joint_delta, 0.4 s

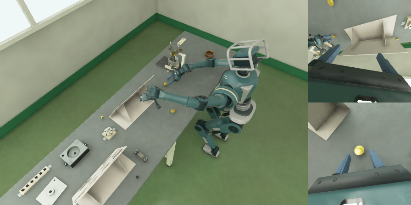R joints 65 0 -65 77 -141 68 29, 569 146 51, 52 44 -73, 65 -76 0, 56. L joints -26 126 22 38 -33 95 119, 466 578 342, 43 -31 -85, 58 82 0, 110. Torso joints 279. Base. Camera -46 1217 1409, 35 -47 -81, -82 -58 -1

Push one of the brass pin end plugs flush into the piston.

R505454493401499449472500 L501500500500500500500500 B500500500
